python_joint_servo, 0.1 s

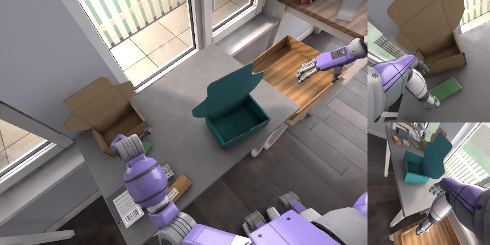R joints 54 76 -16 110 100 -70 -33, 451 -307 163, 0 0 -100, 56 83 0, 96, tips 15 -13 123, 21 105 124, 4 106 125, -13 107 121. L joints 61 40 -3 87 21 -85 29, 588 450 96, 0 0 -100, -85 -53 0, 84, tips 15 3 124, 21 -97 126, 4 -96 125, -12 -97 122. Torso joints 387. Base. Camera 229 276 795, 45 -8 -89, -44 -89 -14
right.servo_j([0.936, 1.320, -0.287, 1.928, 1.741, -1.226, -0.568])
right.gripper.move(0.096)
right.move_thumb(0.015, -0.013, 0.123)
right.move_index(0.021, 0.105, 0.124)
right.move_middle(0.004, 0.106, 0.125)
right.move_ring(-0.013, 0.107, 0.121)
left.servo_j([1.068, 0.692, -0.052, 1.519, 0.364, -1.486, 0.503])
left.gripper.move(0.084)
left.move_thumb(0.015, 0.003, 0.124)
left.move_index(0.021, -0.097, 0.126)
left.move_middle(0.004, -0.096, 0.125)
left.move_ring(-0.012, -0.097, 0.122)
torso.move(0.387)
base.move(0.000, 0.000, 0.000)

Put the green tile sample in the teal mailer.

right.move_thumb(0.015, -0.012, 0.123)
right.move_index(0.021, 0.106, 0.124)
left.servo_j([1.037, 0.682, -0.050, 1.514, 0.344, -1.459, 0.524])
left.gripper.move(0.081)
left.move_thumb(0.015, 0.000, 0.124)
left.move_index(0.021, -0.096, 0.126)
left.move_middle(0.004, -0.094, 0.125)
left.move_ring(-0.012, -0.095, 0.122)
